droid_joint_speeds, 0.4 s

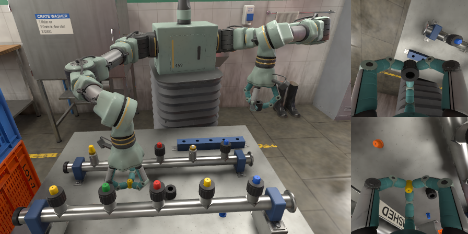R joints 85 37 -88 68 -127 106 70, 608 -298 72, 0 0 -100, -29 96 0, 14, tips 0 -16 133, 13 7 132, -13 7 133. L joints 105 37 -94 109 -113 110 -12, 461 157 195, 0 0 -100, 67 -74 0, 29, tips 0 23 131, 19 -10 131, -20 -10 131. Torso joints 323. Base. Camera 1083 -261 549, -86 17 -49, 21 98 -1

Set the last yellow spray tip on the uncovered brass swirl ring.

[0.11, -0.19, 0.10, 0.60, -0.07, 0.29, 0.64, 1.00, 0.000, 0.004, -0.004, -0.007, -0.004, -0.007, 0.004, -0.002, -0.005, 0.00, 0.00, 0.00, 0.00, 0.00, 0.00, 0.00, 0.90, 0.000, 0.000, 0.000, 0.000, 0.000, 0.000, 0.000, 0.000, 0.000, 0.001, 0.000, 0.000, 0.000]
